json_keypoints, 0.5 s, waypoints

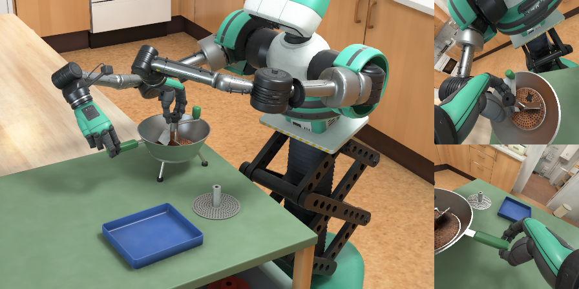R 611 -193 117, -26 8 -96, 25 97 1, 18, tips 15 29 124, 24 62 125, 6 63 125, -10 43 56, -22 42 51. L 414 -166 158, 0 1 -100, 97 24 0, 24, tips 15 -27 124, 24 -66 125, 6 -64 125, -10 -40 64, -21 -39 58. Base. Camera 1641 1143 1034, -65 -60 -47, -69 72 3
{"right": {"points": [642.6, -202.4, 232.6, 606.2, -211.9, 117.0, 615.8, -174.7, 117.4], "thumb": [15.3, 29.3, 124.1], "index": [23.5, 61.9, 125.5], "middle": [6.0, 63.4, 125.3], "ring": [-10.0, 42.8, 56.0], "little": [-21.7, 41.6, 50.9]}, "left": {"points": [414.7, -166.9, 277.6, 435.5, -160.3, 157.6, 393.0, -170.8, 157.6], "thumb": [14.6, -26.5, 124.0], "index": [23.5, -66.4, 125.0], "middle": [6.3, -64.2, 125.3], "ring": [-9.6, -40.4, 63.9], "little": [-21.1, -39.4, 57.5]}, "base": [0.0, 0.0, 0.000]}

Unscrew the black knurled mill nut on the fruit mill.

{"right": {"points": [642.6, -202.0, 232.8, 608.1, -204.3, 117.3, 614.0, -181.5, 117.4], "thumb": [19.0, 54.6, 114.9], "index": [21.6, 49.8, 121.3], "middle": [5.4, 50.5, 120.0], "ring": [-10.1, 43.0, 55.8], "little": [-21.0, 40.7, 51.5]}, "left": {"points": [416.9, -164.2, 278.1, 420.0, -149.5, 158.2, 411.0, -176.2, 158.0], "thumb": [16.9, -43.7, 119.0], "index": [22.5, -58.2, 122.2], "middle": [6.2, -54.3, 121.3], "ring": [-9.5, -40.3, 59.7], "little": [-20.6, -39.4, 53.6]}}
